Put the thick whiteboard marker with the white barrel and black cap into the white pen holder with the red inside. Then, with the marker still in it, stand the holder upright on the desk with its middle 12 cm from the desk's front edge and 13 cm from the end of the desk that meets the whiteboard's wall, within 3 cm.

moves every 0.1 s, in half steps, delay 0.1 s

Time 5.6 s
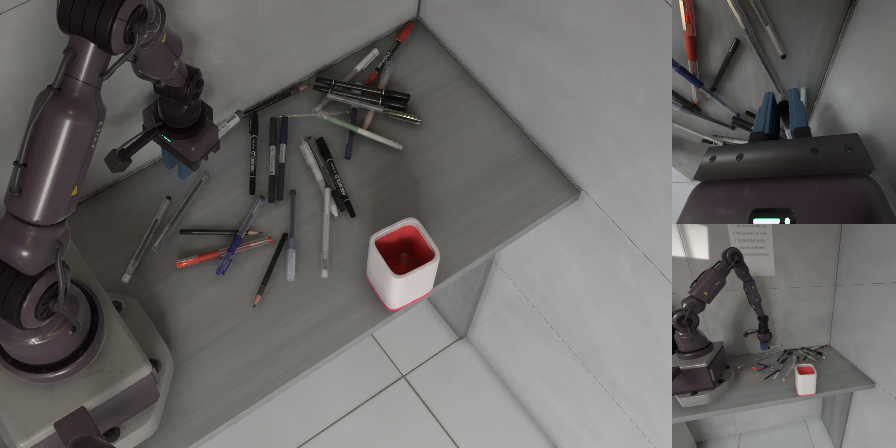C562 R452793431492599491419498558015e445678399

R562416459457466501500
R570422454457466501500
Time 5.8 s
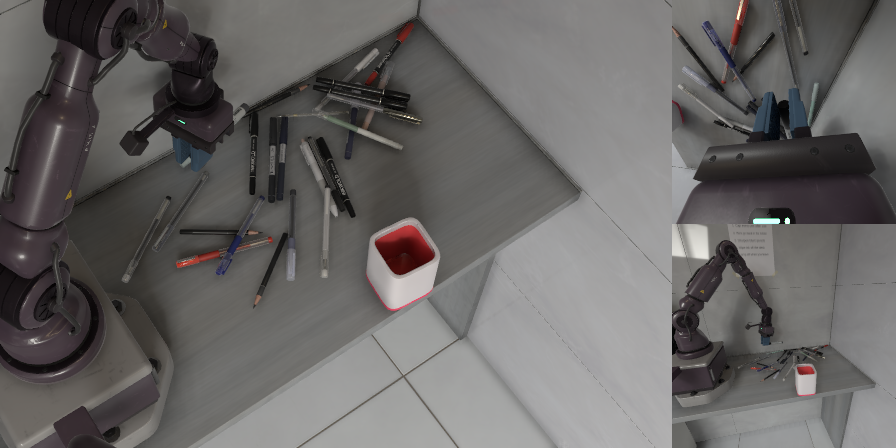C562 R458783427493597476412505547015e445675397

R576426452457466501500
R583432451457464501500
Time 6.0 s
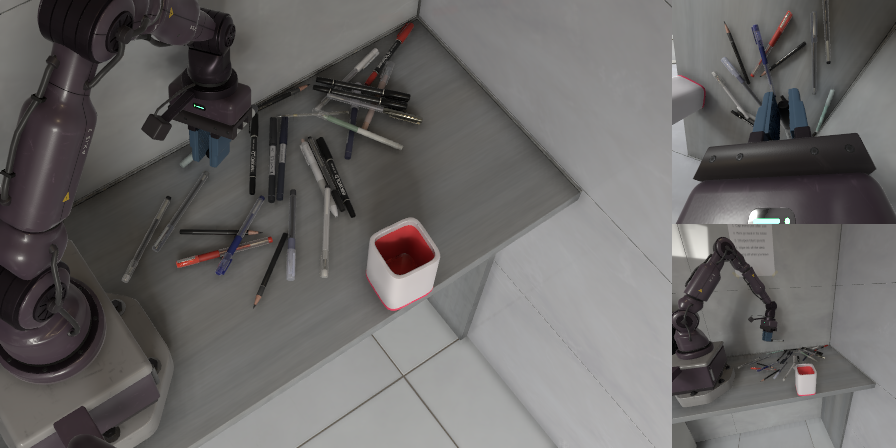C562 R466775422497592460407511534015e445675395

R586438449457464501500
R590446447457466501500
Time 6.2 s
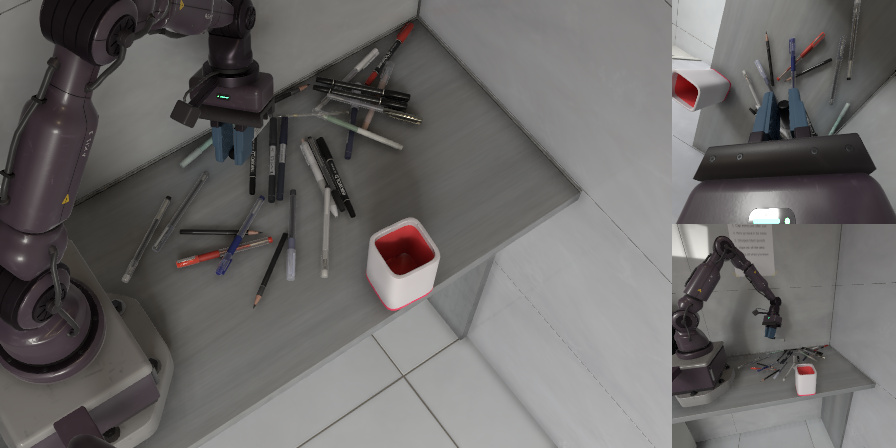C562 R475767417502584446403515519015e446675395

R592450448459466500500
R594456447460464502500
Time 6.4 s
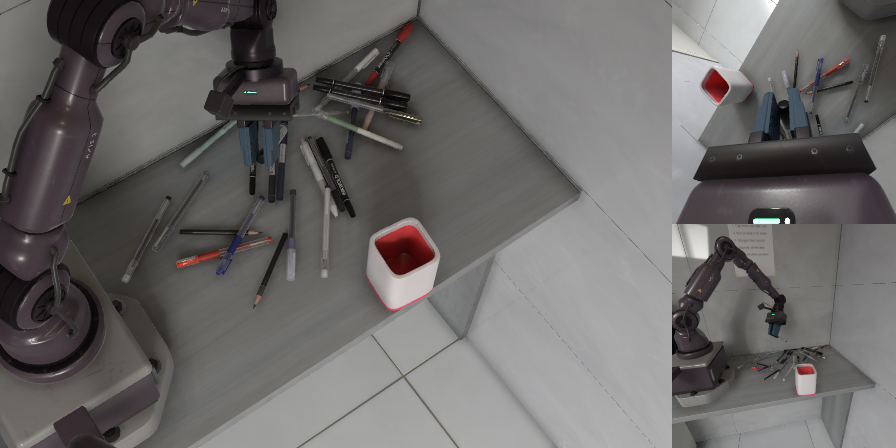C562 R485761411509575434401516504015e448677395

R596462446460464502500
R599470447457466501500
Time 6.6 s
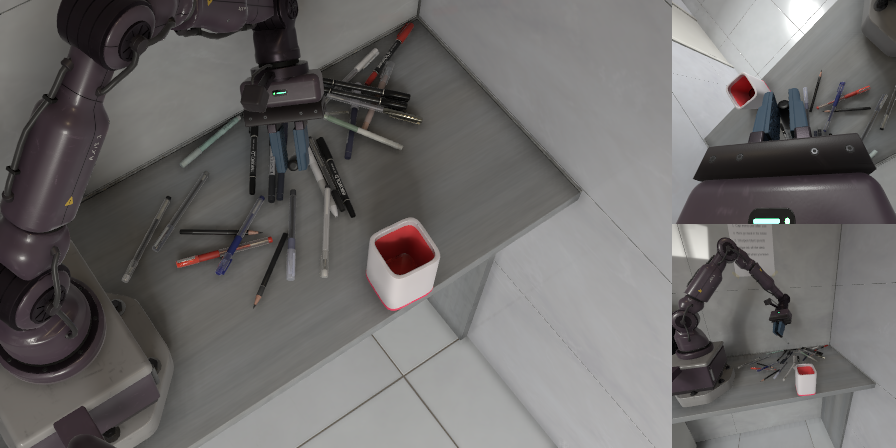C562 R495757405518564426402514488015e450678396

R601478448459466500500
R600484449462466501500
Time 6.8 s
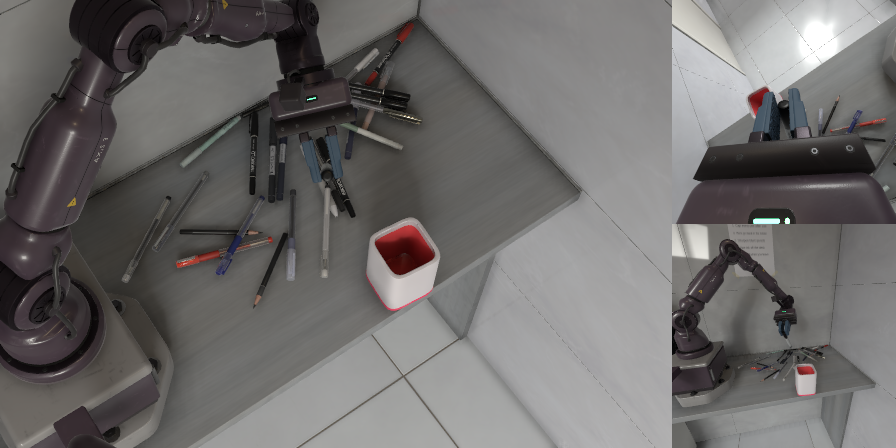C562 R506754399528552419404510474015e453680397

R598490450464468502500
R586498456473476501500
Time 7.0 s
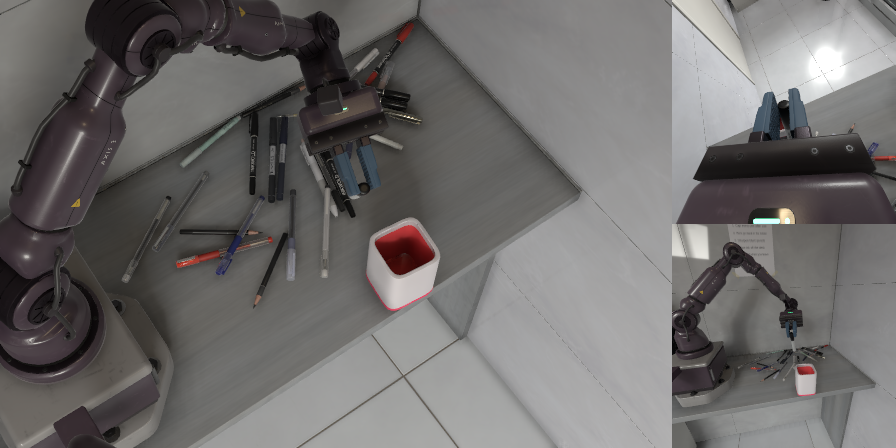C562 R517752393537540416408505461015e457683397

R571502463484484500500
R550504474493492499500
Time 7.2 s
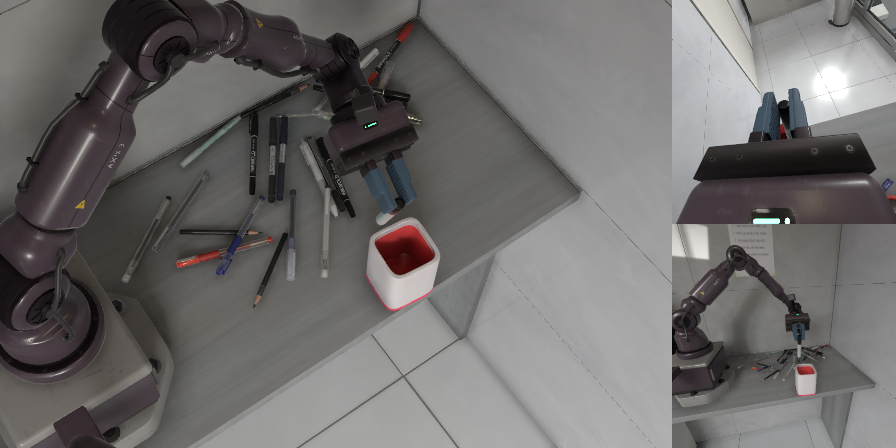C562 R525752388543533416411501454015e460685397

R531506485
R515504494
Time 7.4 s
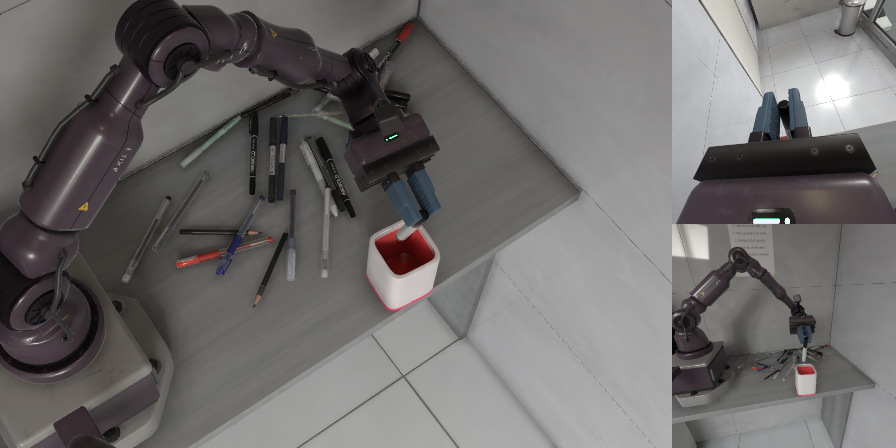C562 R530752386545531416412500452015e461686397

hold
hold
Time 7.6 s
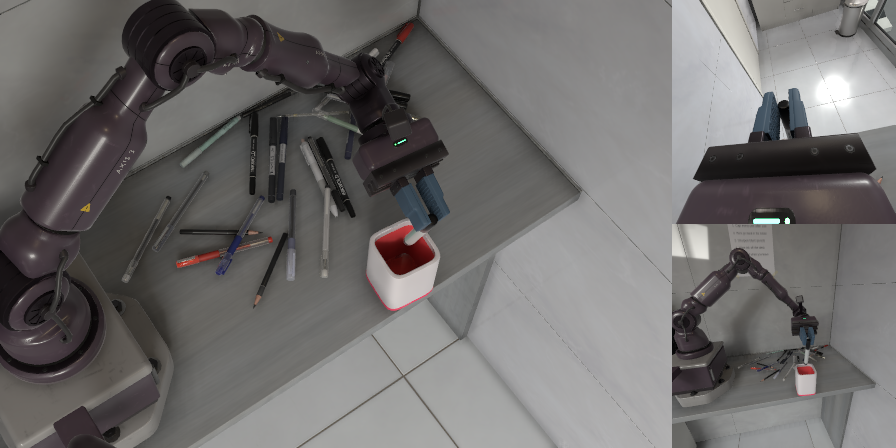C562 R531752385545531416412500452015e462687397

hold
R496524505
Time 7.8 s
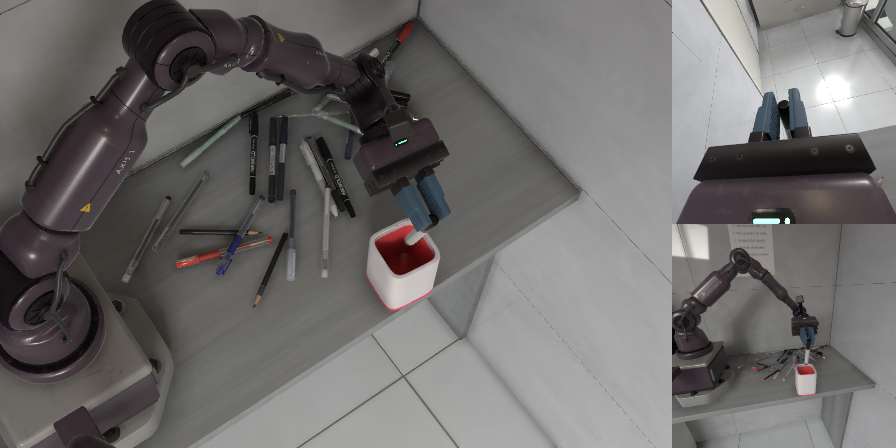C562 R531752385545531417412500452015e462687397

R493552508
R493574513
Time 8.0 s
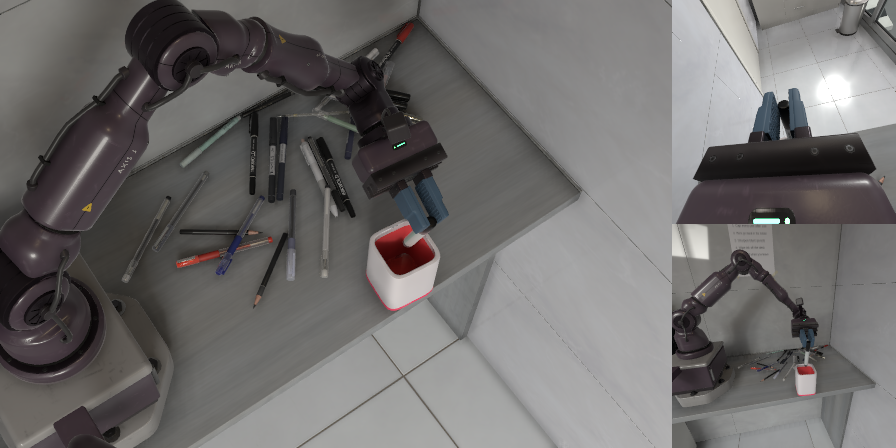C562 R531758386545531416412500452015e463690399

R493586516
R491590517
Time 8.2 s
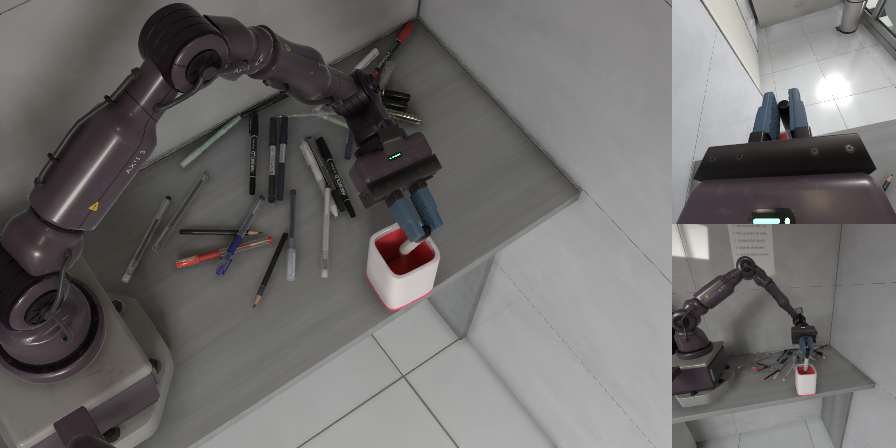C562 R530767388545531416412500452015e465696403

R492586514
R494564510e517544514
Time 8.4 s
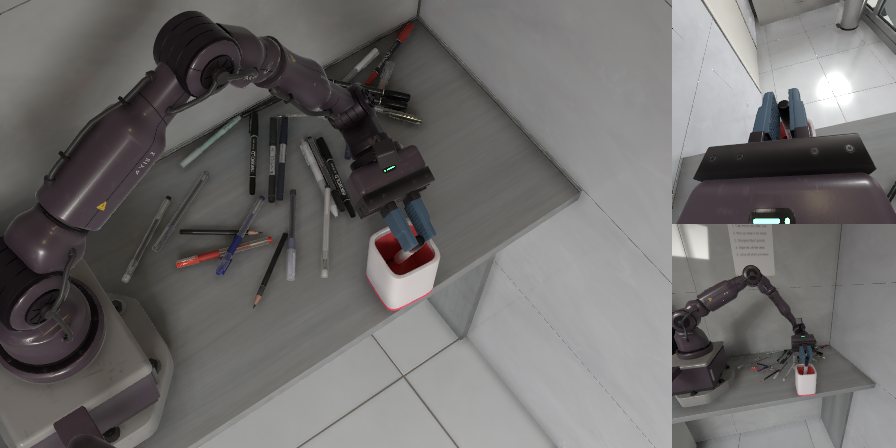C562 R529775389545531416412500452015e466699404

R497538506
R497518504
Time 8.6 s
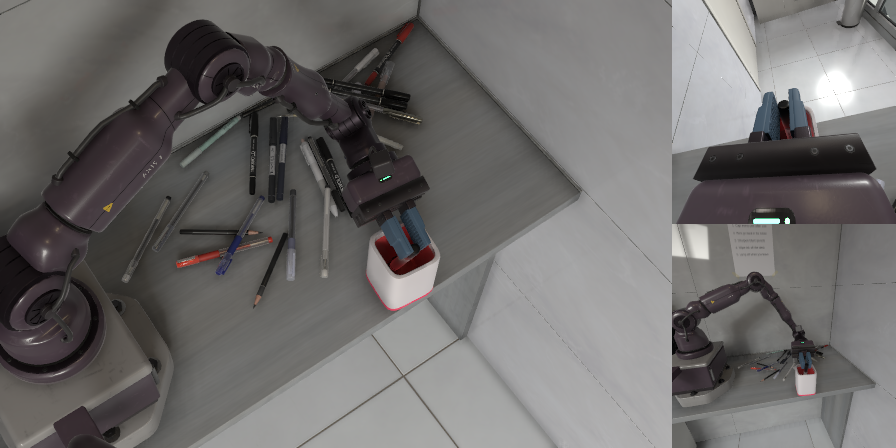C562 R529781390545531416412500452015e469706406

R499508503500500500540
R500502500500500500540
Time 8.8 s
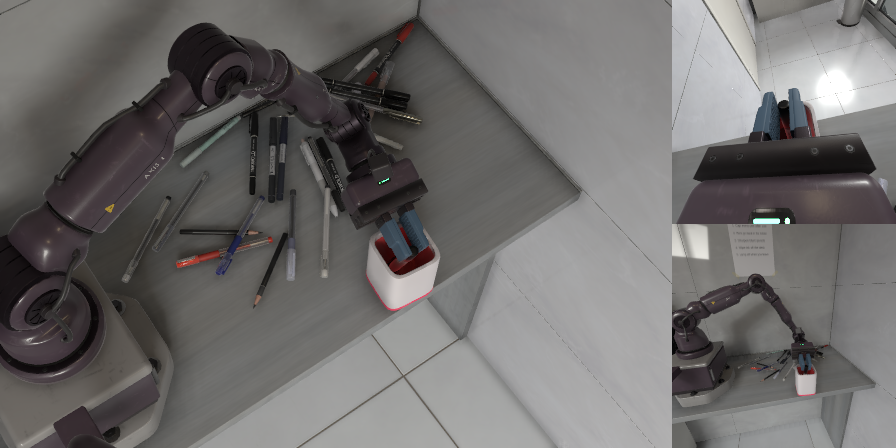C562 R528782391545531416412500452018e469707407

R500500500500500500540
R500500500500500500540
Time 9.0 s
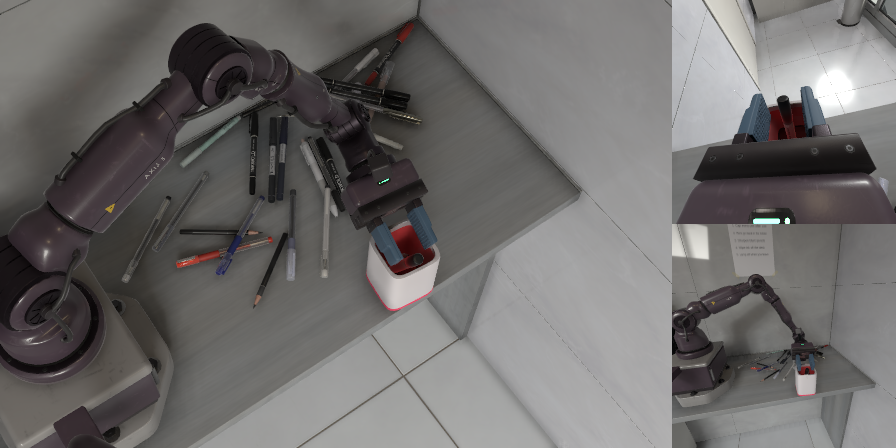C562 R528782390545531416412500452058e469707407

R500500500500500500536
hold
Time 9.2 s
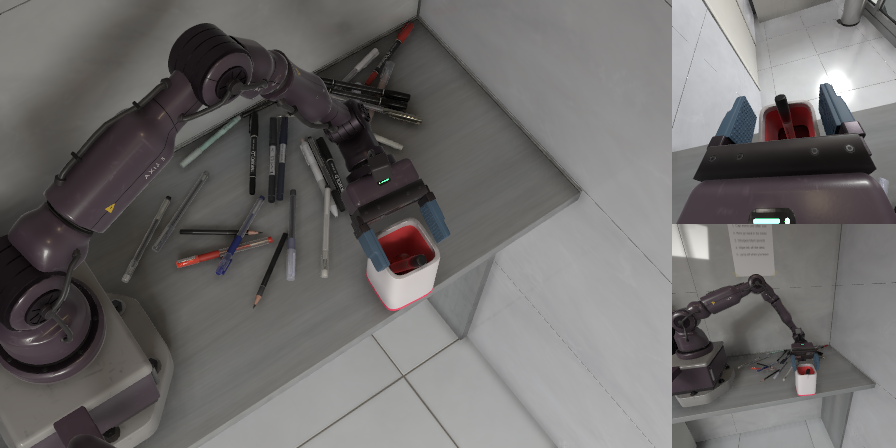C562 R528783391545531416412500452094e469707407

hold
hold
R496516509
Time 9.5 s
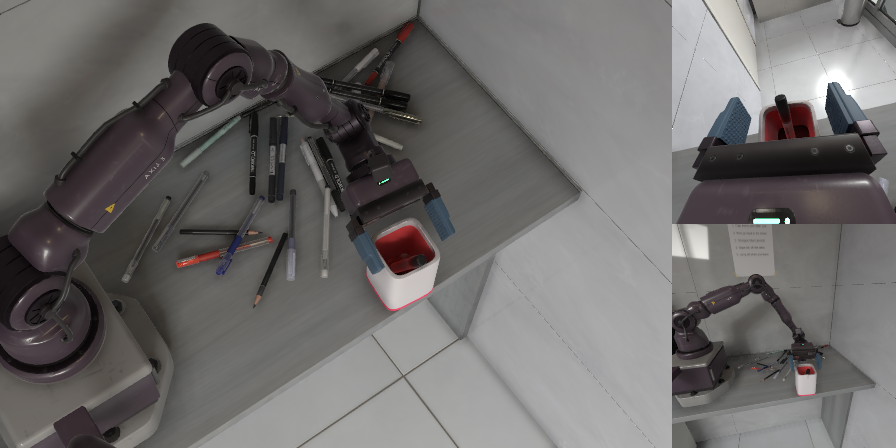C562 R528783390545531416412500452094e469707407

R492534518
R494548515
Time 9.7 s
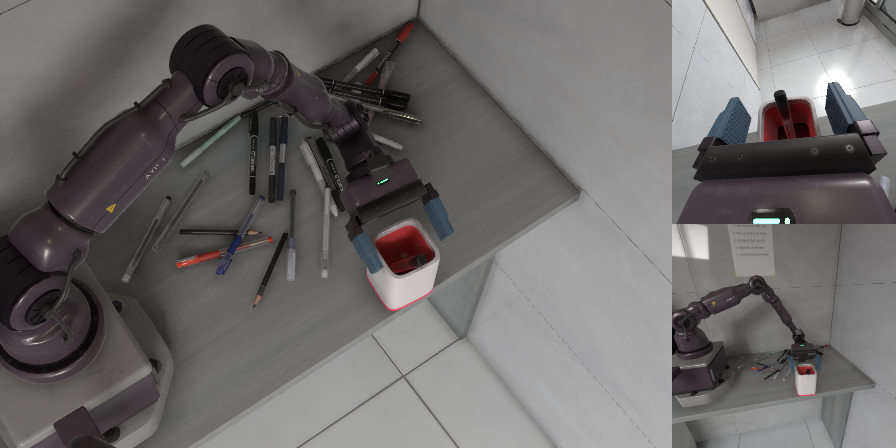C562 R528786392545531416412500452094e469710408

R498554505
R498542501
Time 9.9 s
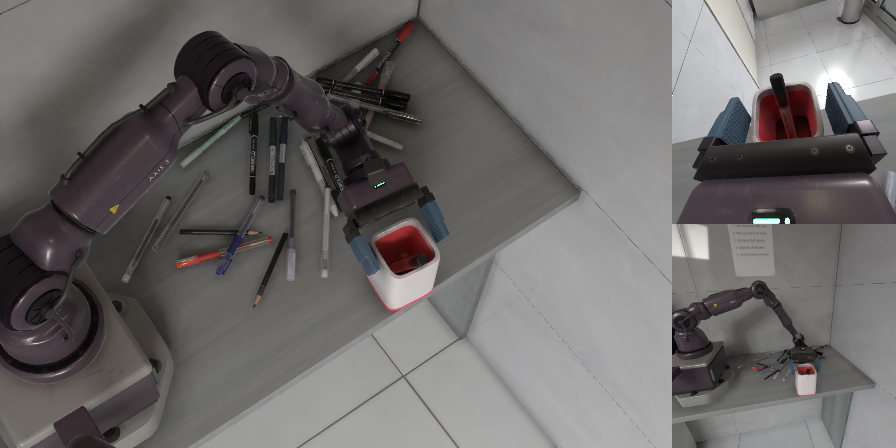C562 R527792393545531416412500453094e470715410

R500522500
R500508500
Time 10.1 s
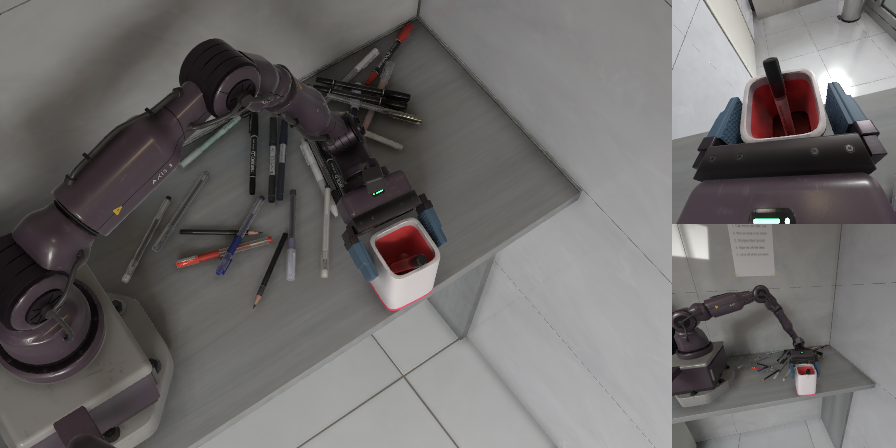C562 R527795393545531416412500452094e471717410

R500504500
hold
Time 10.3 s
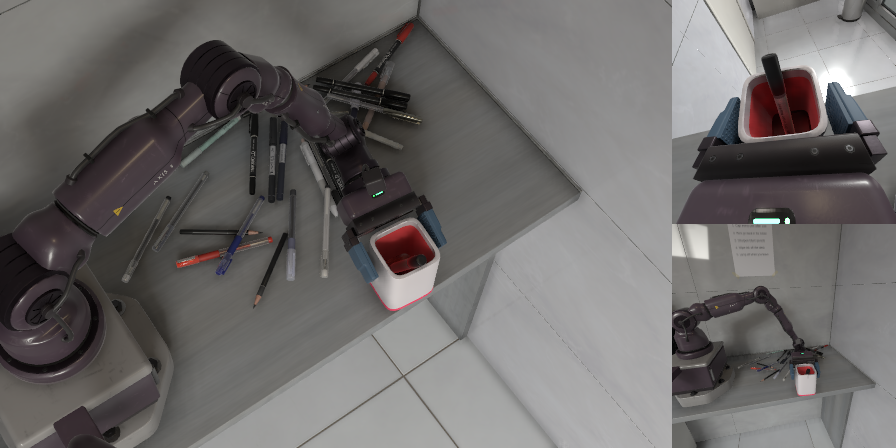C562 R527795393545531416412500452094e471718410

R500500500500498500477
hold
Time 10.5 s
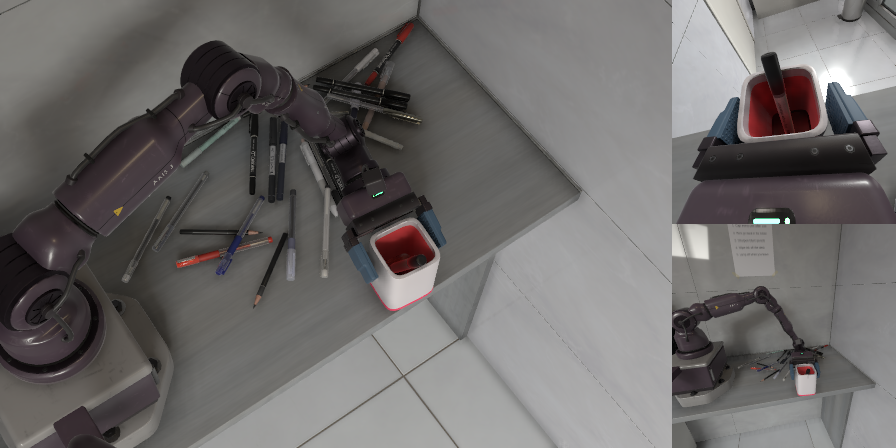C562 R527795393546531417412500452082e471718410

R500498500500500500500
hold
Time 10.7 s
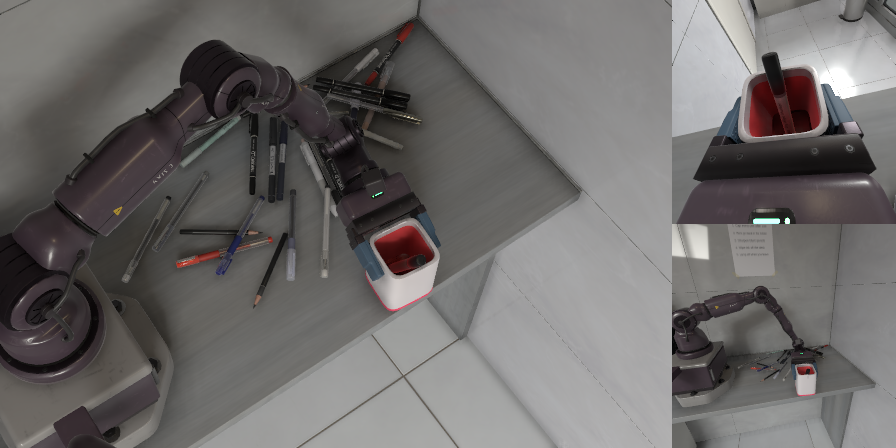C562 R527795393546531417412500452077e470717410

hold
R500490500
R500480500500500500490
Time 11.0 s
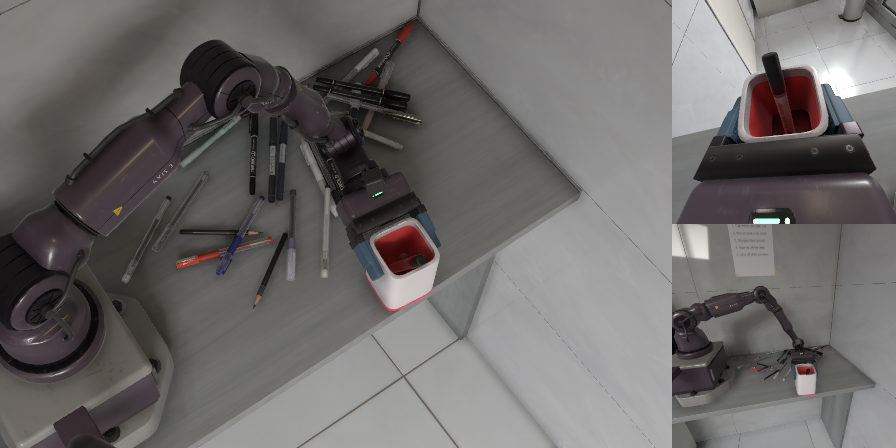C562 R527795393546531417412500452077e470717410

R500476500
R500478500
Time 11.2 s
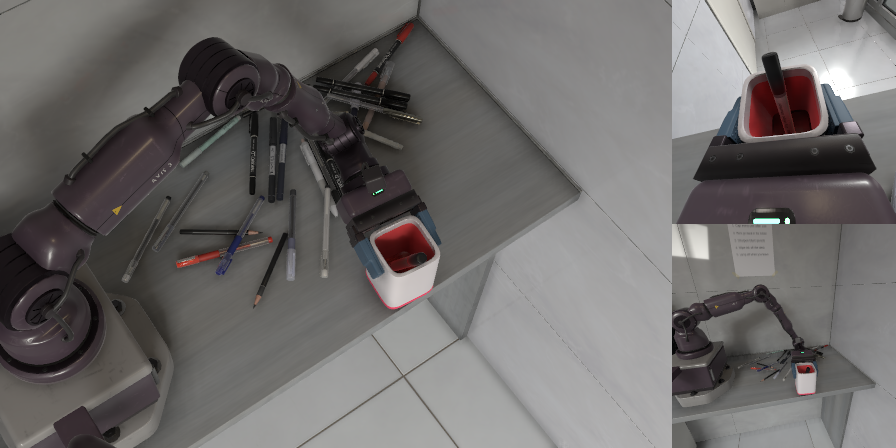C562 R527792393546531417412500452077e470714410

R500486500
hold
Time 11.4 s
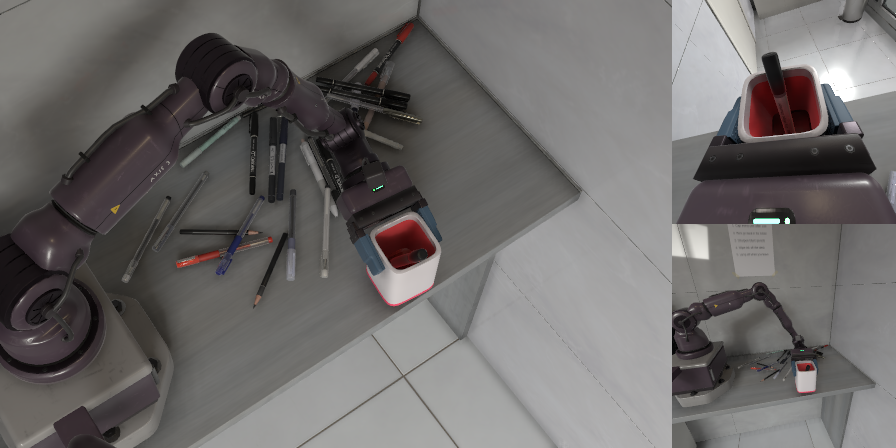C562 R527790393546531417412500452076e470713409

hold
hold
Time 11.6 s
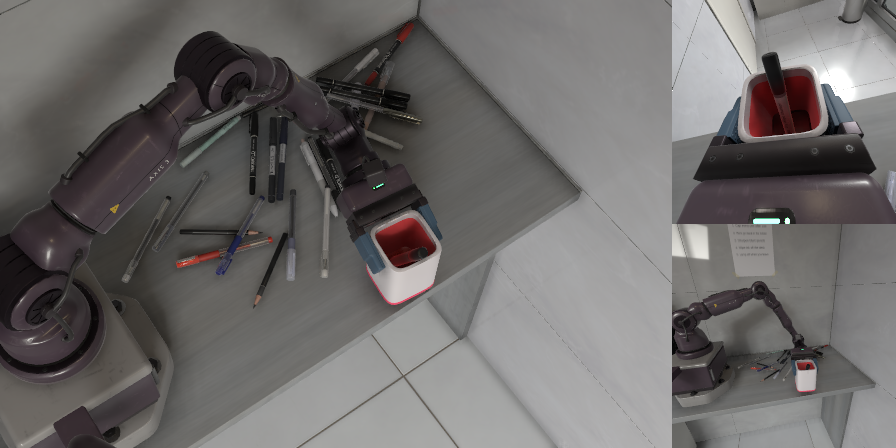C562 R527790393546531417412500452076e470713409

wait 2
R510500513500494500500
R519498530500486500500
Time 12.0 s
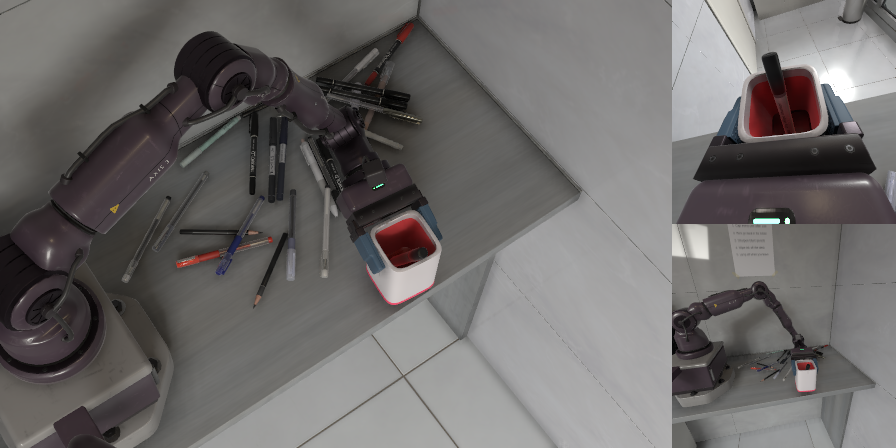C562 R528790394547531418413500450076e469713410

R533498550500478500500
R544498567500470500500
